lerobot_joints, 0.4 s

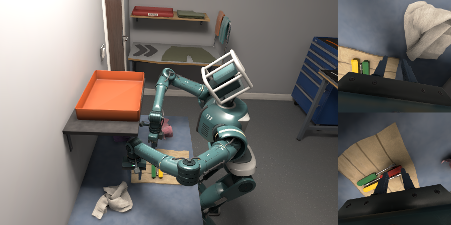R joints 113 6 -113 97 -68 69 96, 396 35 75, 0 1 -100, -24 -97 -1, 34. L joints 108 48 -113 97 -80 80 -44, 487 253 69, 1 1 -100, 100 0 1, 38. Torso joints 252. Base. Camera 387 1086 1028, -5 -83 -56, -100 2 6
{"right_j1.pos": 113.4, "right_j2.pos": 6.1, "right_j3.pos": -112.5, "right_j4.pos": 97.0, "right_j5.pos": -67.9, "right_j6.pos": 68.6, "right_j7.pos": 96.2, "right_grip.pos": 31, "left_j1.pos": 108.0, "left_j2.pos": 47.9, "left_j3.pos": -112.9, "left_j4.pos": 96.5, "left_j5.pos": -79.8, "left_j6.pos": 79.8, "left_j7.pos": -44.4, "left_grip.pos": 35, "t1.pos": 251.9, "forward.pos": 0.0, "left.pos": 0.0, "turn_left.pos": 0.0}

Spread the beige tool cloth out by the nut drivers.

{"right_j1.pos": 111.8, "right_j2.pos": 8.5, "right_j3.pos": -111.0, "right_j4.pos": 97.7, "right_j5.pos": -70.4, "right_j6.pos": 70.2, "right_j7.pos": 78.5, "right_grip.pos": 31, "left_j1.pos": 108.0, "left_j2.pos": 47.9, "left_j3.pos": -112.9, "left_j4.pos": 96.5, "left_j5.pos": -79.8, "left_j6.pos": 79.8, "left_j7.pos": -44.4, "left_grip.pos": 35, "t1.pos": 251.9, "forward.pos": -0.2, "left.pos": 0.0, "turn_left.pos": 0.0}
